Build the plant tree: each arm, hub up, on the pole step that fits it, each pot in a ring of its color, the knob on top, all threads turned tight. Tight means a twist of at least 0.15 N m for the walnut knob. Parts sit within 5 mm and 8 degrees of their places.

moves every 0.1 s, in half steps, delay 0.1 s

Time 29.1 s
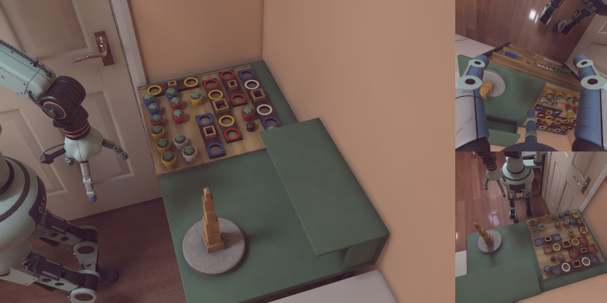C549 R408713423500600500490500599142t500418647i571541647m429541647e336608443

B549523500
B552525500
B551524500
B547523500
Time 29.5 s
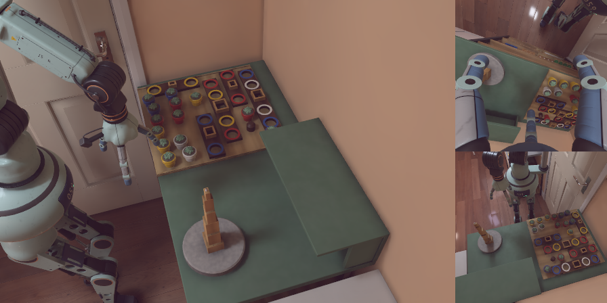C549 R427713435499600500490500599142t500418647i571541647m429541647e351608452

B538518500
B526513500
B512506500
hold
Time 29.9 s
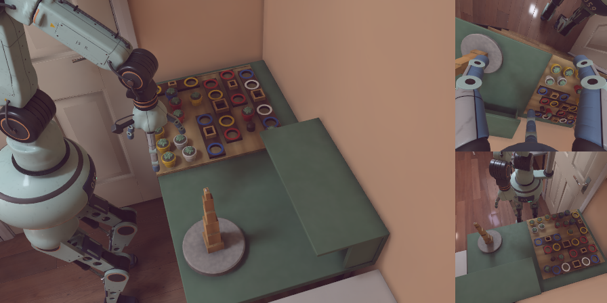C549 R442713444499600499490501599142t500418647i571541647m429541647e367608462

hold
hold
hold
hold
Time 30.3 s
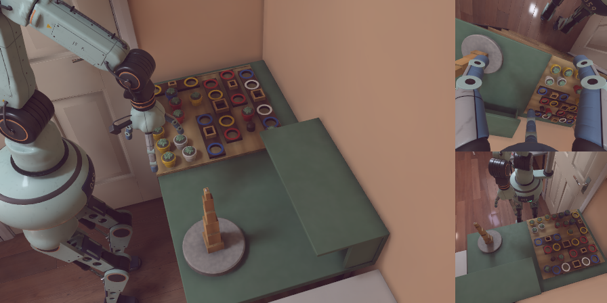C549 R441713443499600500490500599142t500418647i571541647m429541647e368608462

hold
hold
R504504517t500508500i493496500m507496500
R508510536500502500500t500512500i490494500m510494500
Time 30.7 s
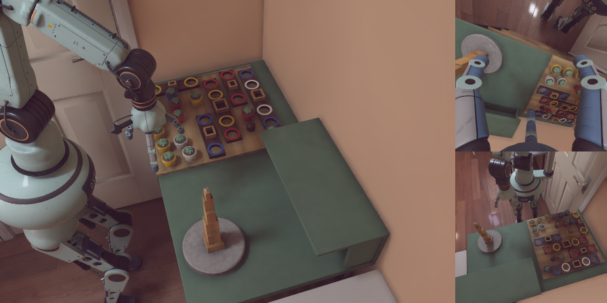C549 R441713444499600500490500599142t500418647i571541647m429541647e368608463

R515520559500512500500t500511500i490495500m510495500
R519528578500522500500t500508499i491495499m509495499
R520534591500530500500t500506500i491495500m509495500
R520538596503534499500t500505500i491494500m509494500
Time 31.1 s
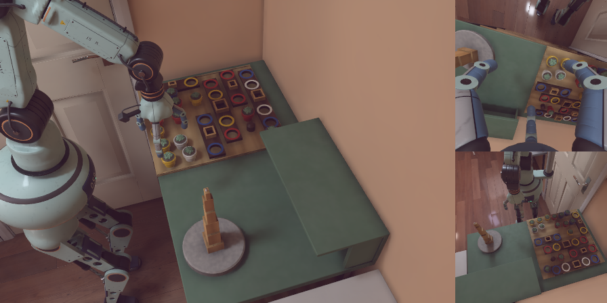C549 R444718458499600499501501600117t500433647i557533647m443533647e371609463

R522540599503536499500t500506500i490494500m510494500
R523538598503534499500t500507500i490494500m510494500
R523538598503534499500t500508500i490494500m510494500
R522540599503536499500t500508500i490494500m510494500
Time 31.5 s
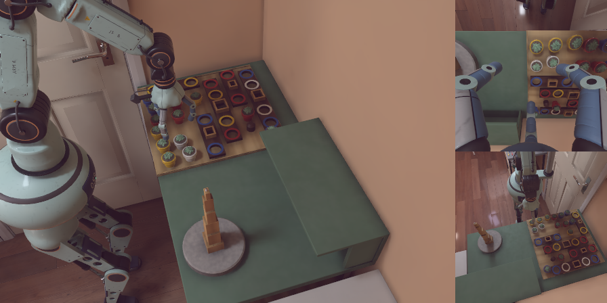C549 R450728482499600499530501595091t500442647i544525647m456525647e383612468

R522540599503536499500t500508500i490494500m510494500
R523538598503536499500t500508500i489494500m511494500
R523538598503536499500t500508500i489494500m511494500
R523540598503536499500t500511500i490495500m510495500
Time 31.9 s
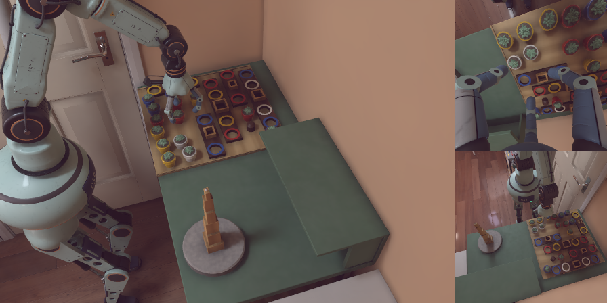C549 R454735500499600499552501586069t500450647i534519647m466519647e391616474

R524540600501536498500t500512500i495497500m505497500
R522538599501536498500t500512500i497498500m503498500
R522540599503536499500t500506500
R522540597503534499500t500507498i488493496m512493496
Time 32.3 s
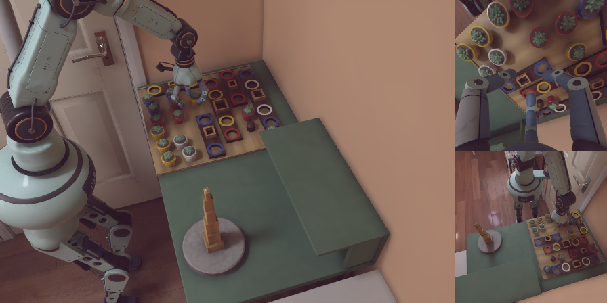C549 R459744522500600499573501568048t500465647i526515647m474515647e401624486

R523540598503534499500t500505500i499500500m501500500
R523540598503536499500t500507498i493496497m507496497
R522542599503536499500t500502501i505503502m495503502
R522542597501534498500i504502501m496502501
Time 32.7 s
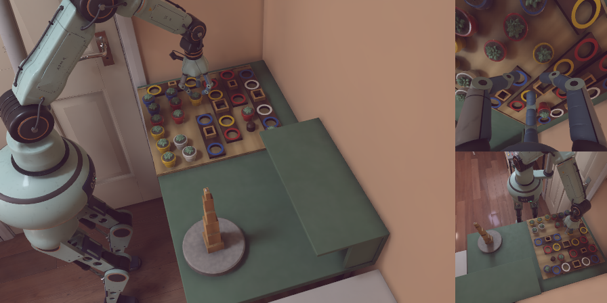C549 R463752544499600500589501547035t500471645i520512645m480512645e409635499

R520542591501528498500
R520542584503520499500
R514536563503510499500
R510528540
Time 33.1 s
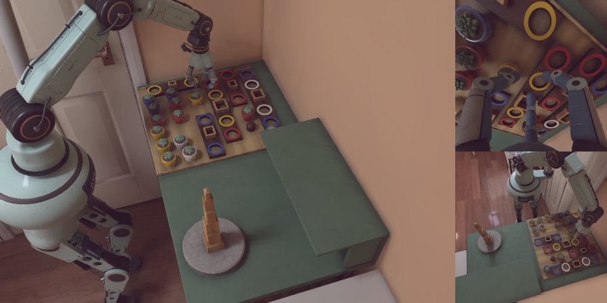C549 R467761562499600500596501530042t500471647i525514646m475514646e414650512

R506514520
R501504506
hold
hold
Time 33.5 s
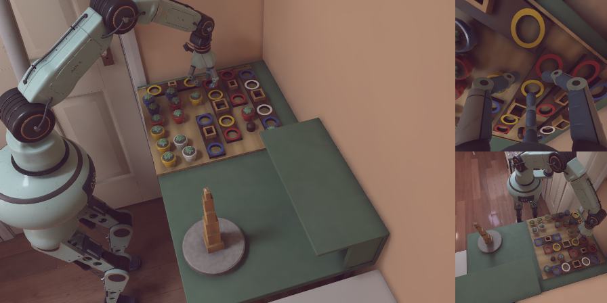C549 R468764566500600500596500529042t500471647i525514647m475514646e415655515

hold
R512514500
R521530504500502500500
R518540505
R511542502t500505500i496498500m504498500
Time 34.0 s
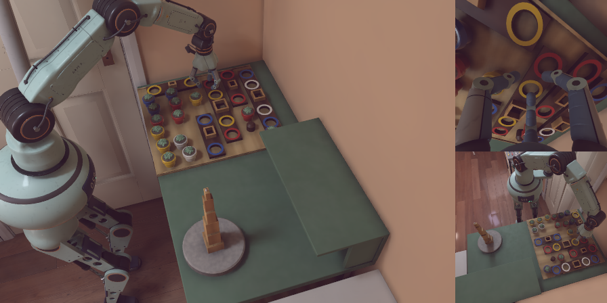C549 R470767567500600500596500529042t500471647i525514647m475514646e417659516

R503536499
R500524500t500506500i496498500m504498500
R500514500t500505500i496498500m504498500
Rt500501500i496498500m504498500
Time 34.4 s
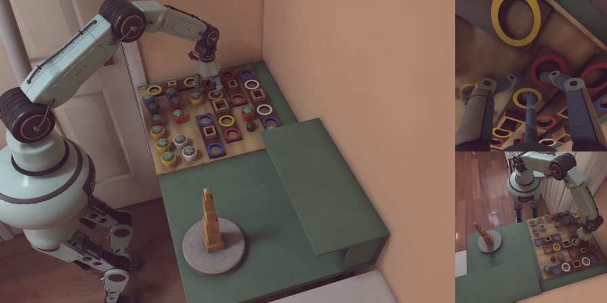C549 R472775567500600500596500529034t500475647i522513647m478513646e419664518

Ri496497500m504497500
Rt500502499i499499499m501499499
Rt500515494i485492492m515492492
Rt500526487i472485482m529484482
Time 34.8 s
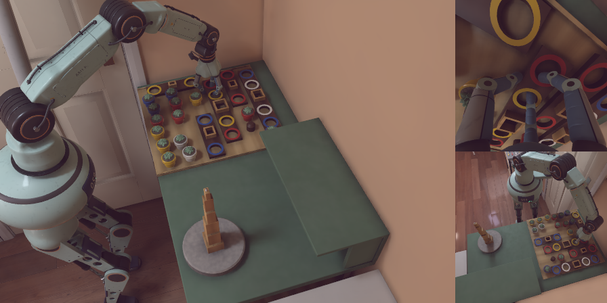C549 R472775567500600500596500528032t500475647i520511647m478512647e419664518

Rt500533481i464480472m536480473
Rt500528484m536482474
R500500500t500527484i465482473m536483474
R500486500
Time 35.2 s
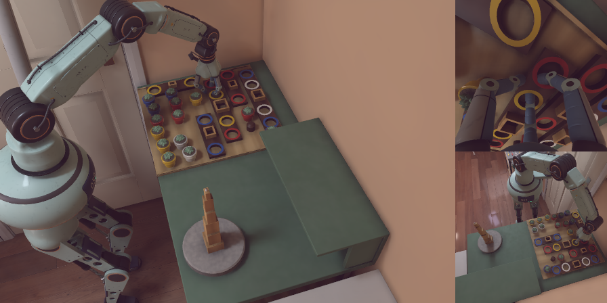C549 R472775567500600500596500528024t500481645i518509645m481509645e419664518

R500468496
R502450478
R503440454
R504436434
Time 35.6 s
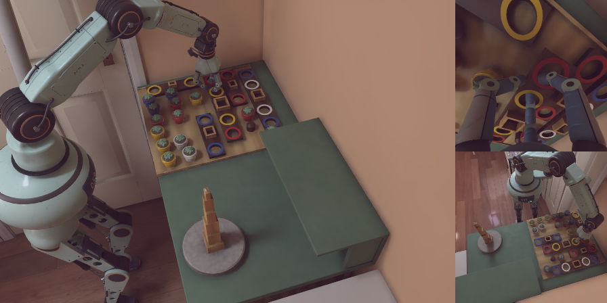C549 R472767564500600501596500529024t500482645i517510645m481510645e418659515

R505436421t500525485i465482473m537483473
R505440413
R503442409
R504442408496500500500
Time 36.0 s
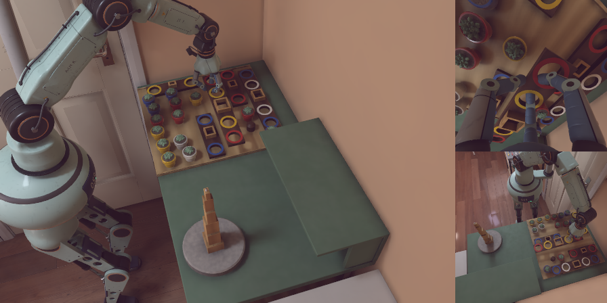C549 R473753544500600501596500529024t500482645i517510645m481510645e414642501

R504444408
R504446408m538484473
R504448408496500500500
R503448405
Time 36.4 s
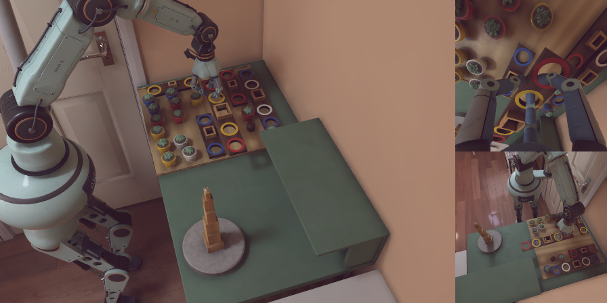C549 R474742526501600500596499529024t500482645i518510645m481510645e411633492

R501448406
R502450404
R502450404496498500500
R501452406t500524486i464483473m538484472
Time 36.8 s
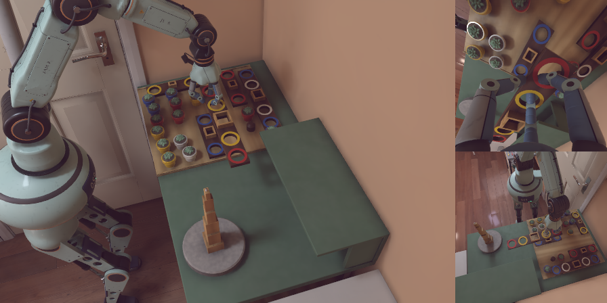C549 R474731505501600499596499529024t500482645i518510645m481510646e405625481

R502452404496500500500
R500452403496500500500
R499452405
R496454405
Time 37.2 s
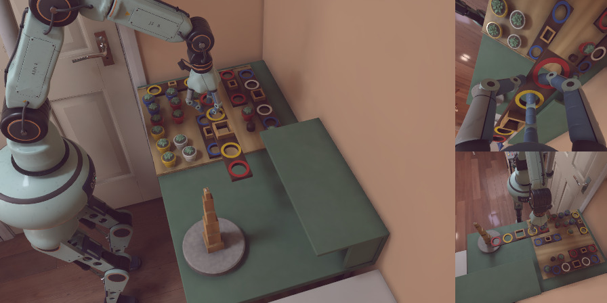C549 R474721484501600498596499530024t500483645i518510645m481510646e398619472

R496456405496500500500m539484471
R494456404
R493456403496498500500
R490460404
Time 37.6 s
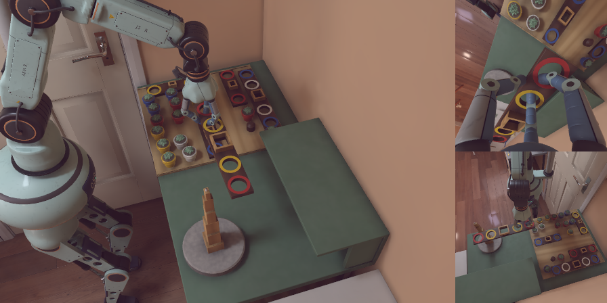C549 R473711463501600497595500530024t500483645i518510645m481511646e393616465

R487460404496500500500t500523487i464483473m539484471
R482460401
R480464404
R476468407
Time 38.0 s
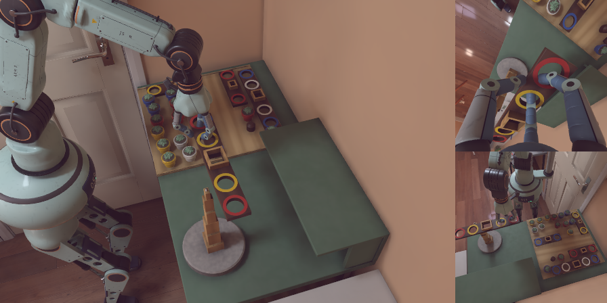C549 R469701439502600496595500530024t500483645i518510645m481511646e387614459

R474474415
R475482435496500500500
R482490458t500522488i463484473m539485471
R491496480
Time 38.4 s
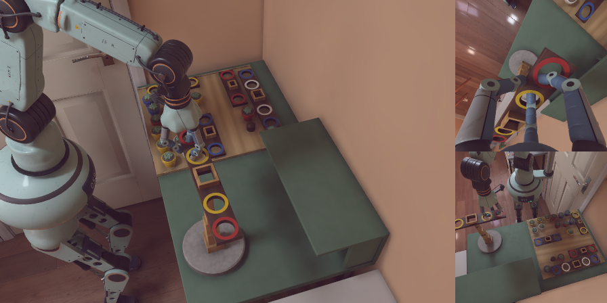C549 R465698425502600495595500530024t500483645i518510645m481511646e385613456

R497498493
hold
hold
hold
R501516503499500497500
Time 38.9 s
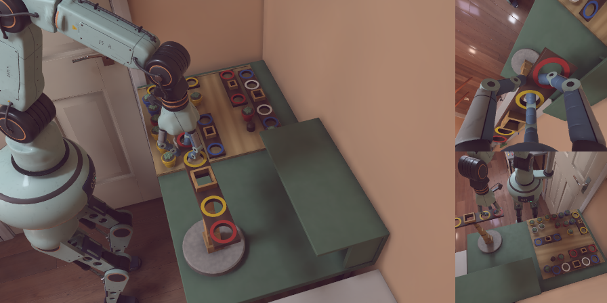C549 R464697424502600494595500530024t500483645i518510645m481511646e384613456

R502534504500500496500t500521489i463484472
R502554504502502497500
R502572504503502495500
R501588503
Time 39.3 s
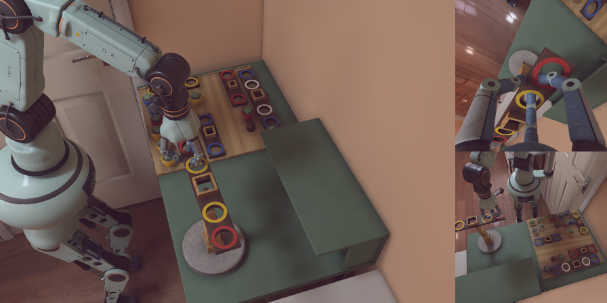C549 R464707424504600496595498530024t500483645i518510645m481511646e385613456

R499592502
R499590502
R500578500
R498562499
